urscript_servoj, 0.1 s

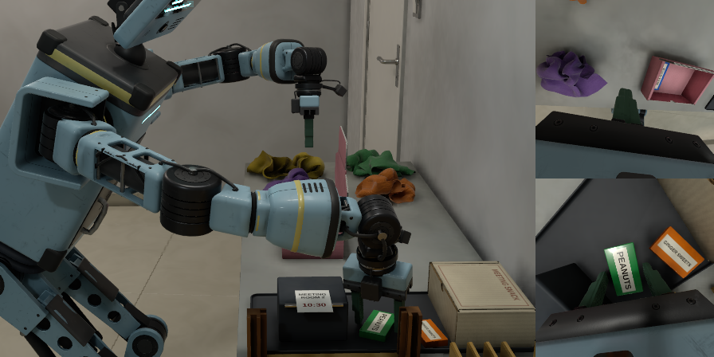R joints 108 41 -82 51 94 -78 -61, 660 -383 25, 7 20 -98, 93 -36 -1, 62. L joints 126 54 -85 102 100 -89 53, 521 257 183, 2 -18 -98, 6 -98 18, 0. Torso joints 343. Base. Camera 553 -1576 662, -7 95 -30, 100 7 0
servoj([1.8937, 0.7122, -1.4325, 0.8875, 1.6356, -1.3540, -1.0616]) # right
rq_move(112) # right
servoj([2.1935, 0.9415, -1.4800, 1.7882, 1.7466, -1.5610, 0.9173]) # left
rq_move(255) # left
set_torso([0.343])
set_base([0.000, 0.000, 0.0000])

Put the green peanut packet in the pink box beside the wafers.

rq_move(119) # right
rq_move(254) # left
